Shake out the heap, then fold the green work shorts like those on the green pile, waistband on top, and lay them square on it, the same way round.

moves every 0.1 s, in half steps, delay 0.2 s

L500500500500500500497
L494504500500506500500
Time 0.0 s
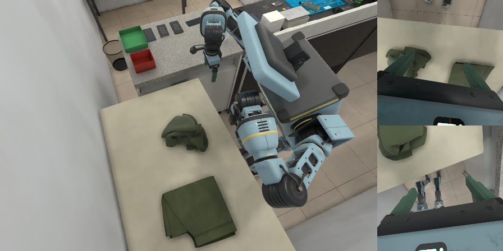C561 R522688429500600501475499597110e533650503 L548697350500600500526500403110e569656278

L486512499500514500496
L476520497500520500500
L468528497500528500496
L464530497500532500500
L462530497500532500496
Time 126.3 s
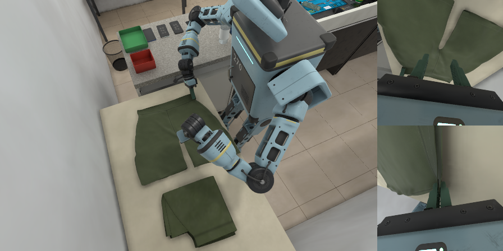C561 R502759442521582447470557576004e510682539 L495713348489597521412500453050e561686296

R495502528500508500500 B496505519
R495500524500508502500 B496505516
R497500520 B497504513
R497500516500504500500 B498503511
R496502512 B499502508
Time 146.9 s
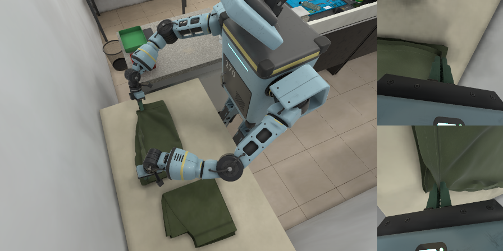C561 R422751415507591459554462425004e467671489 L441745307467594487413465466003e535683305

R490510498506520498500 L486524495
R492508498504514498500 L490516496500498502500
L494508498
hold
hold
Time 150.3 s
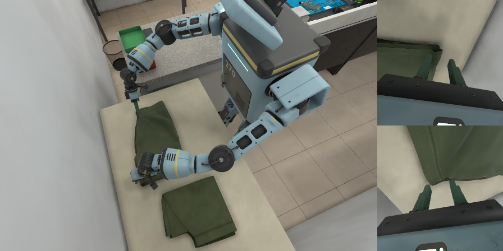C561 R415748416503594467537468413042e465667484 L434747304466593486414463466037e528682313

R508468512510502500500 L512458496502500496500
R510476510510502498503 L514468497502500496500
R508482506508500498500 L512474496502500496500
R506486502506500500500 L510480498
R504494502 L506490500
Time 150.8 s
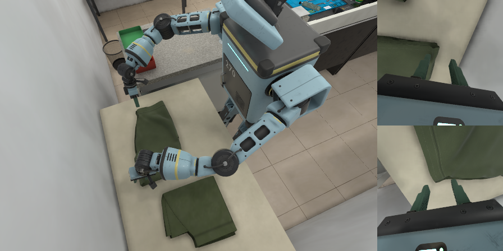C561 R417739419504597477536477410049e464661486 L437736303470595488412468465043e530677307

L502496500
hold
hold
R506502500502500500500 L518486495502500498503
R512508502504500500503 L536470489502500496505
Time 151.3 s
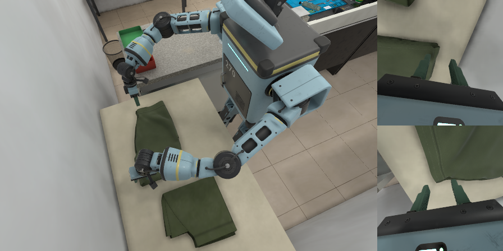C561 R418738420504598479536479409049e464659486 L439734303471595489412469465043e531676305

R516510501504500500500 L553458482502500494500
R518514503506500500500 L565452482504500492500
R516516505506500502500 L571450481504500492500
R516516503506498502500 L571454483504500492505
R514516503506500500500 L575456485504500492500
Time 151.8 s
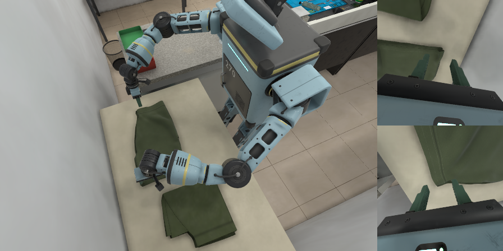C561 R421739420504598482536482408052e464659486 L448726300474596490411472465048e539674296

R514516501506500500503 L576458487504502490500
R512516504508500500500 L578462487504500490500e553478462
R510516504506500500500 L578466487504500490504
R508516502504500500500 L580468489504500490500
R508516502504500502500 L580468491504500490500
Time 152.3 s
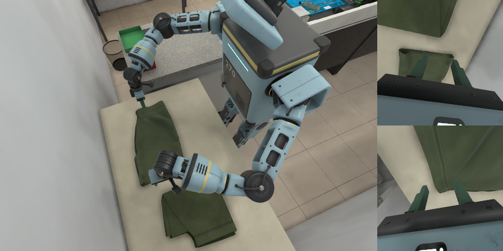C561 R425744421504599489536488408055e464660485 L470713296482598493409481464053e554669284

R506518502 L582470491504500490500
R506518502502500502500 L582474493506500490500
R506518502504500500500 L584476495506500490500
R504518500504500500500 L586476495504500488503
R504516500502500502500 L578480497504500490500
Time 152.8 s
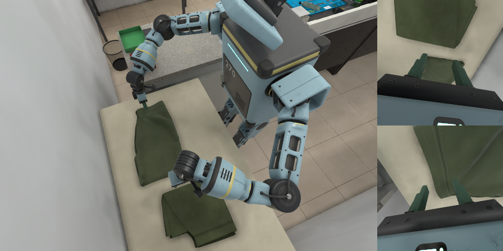C561 R427749422503600492536492407055e464662484 L493704293491600496407490463057e570665276

R502514502502500502500 L568484497504500492500
R500512502 L554490500504500494500
R500508500 L538494501504500494500
R500504500 L520496499
R500502500
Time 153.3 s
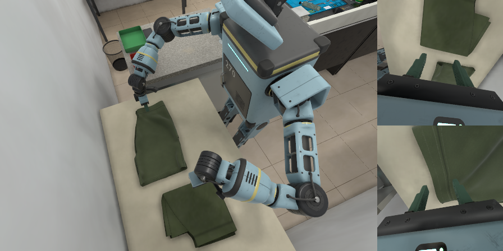C561 R428753422502600495537494407055e464664483 L513699293498600499407498463060e586660273

L500500500
hold
R500500500
R500506500
R500512500
R500518500
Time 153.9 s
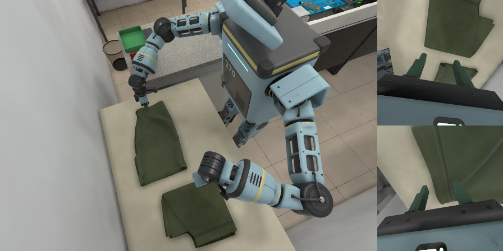C561 R428754422502600495537494407055e464664483 L515699293500600500407500463060e587659272

R500520500
R500520500
R500520500
R500514500
R498510500
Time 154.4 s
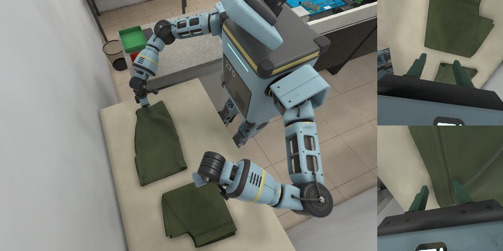C561 R428758422502600495536494407055e465667481 L515699293500600500407500463060e587659272

hold
hold
hold
R500506500
R500510500
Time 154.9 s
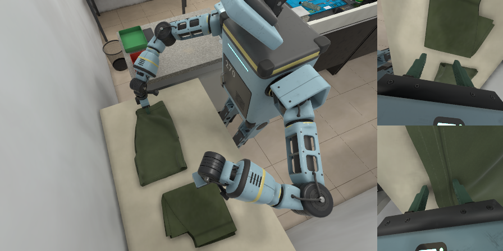C561 R428761422502600495537494407055e465668480 L515699293500600500407500463060e587659272

hold
hold
R500508502
hold
R500508500502500502486
hold
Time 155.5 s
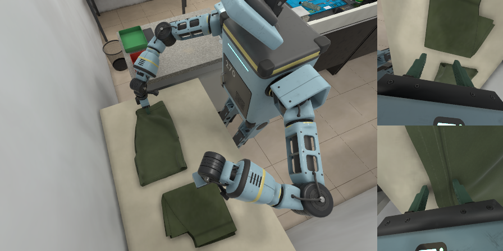C561 R428761422502600494537494407055e465669480 L515699293500600500407500463060e587659272

hold
R500508506502500500497
hold
hold
R500510506504500500490
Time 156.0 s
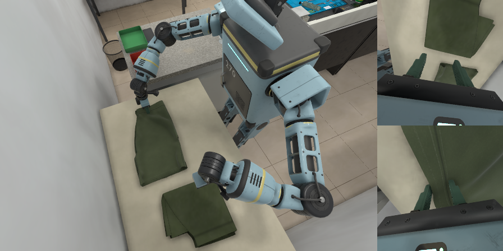C561 R428761421502600494537494407039e465668480 L515699293500600500407500463060e587659272

Re500496492
R498510506502500500497
hold
R500510506502500500490
R498510506504500500490
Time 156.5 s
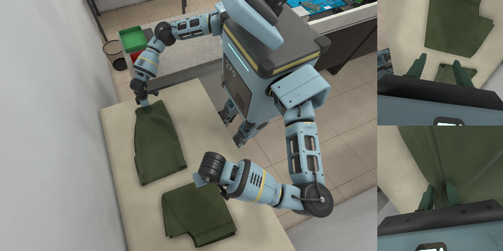C561 R428761421502600494537494407028e465668480 L515699292500600500407500463060e587659272

R500510504504500500495
hold
hold
hold
R500510504502500500492
R500510504502500500492
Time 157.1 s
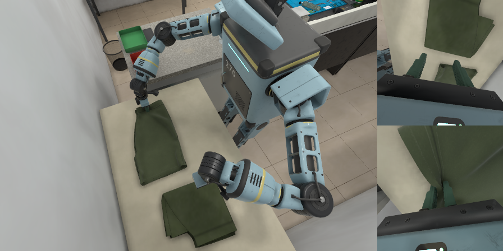C561 R428761421502600495537494407016e465668479 L515699293500600500407500463060e587659272

R500512504500500500494
R500512504500500500494
R502512504502500500495
hold
hold
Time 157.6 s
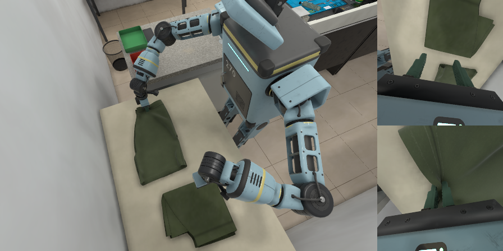C561 R428761422502600494536494407011e465668480 L515699293500600500407500463060e587659272

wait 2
R504496498
R506480492
R507462480
R511450472
R515450465
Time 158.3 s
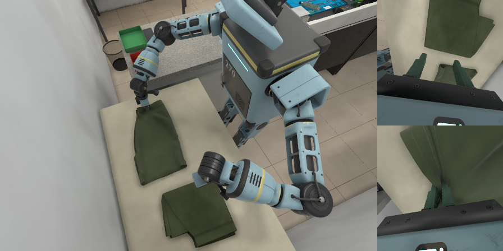C561 R429759421502600495536495407010e464666480 L515699293500600500407500463060e587659272

R517456461
R516456457
R518458457 L500502500
R518458457
R518458457
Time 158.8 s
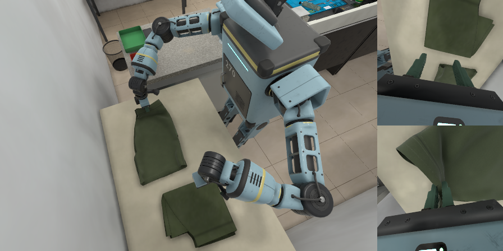C561 R432747412502600495537495407010e463660477 L515698293500600500407500463060e587659272

R516456459498500500500
R516458459
R516458459498500500500
R516458459
R516458457
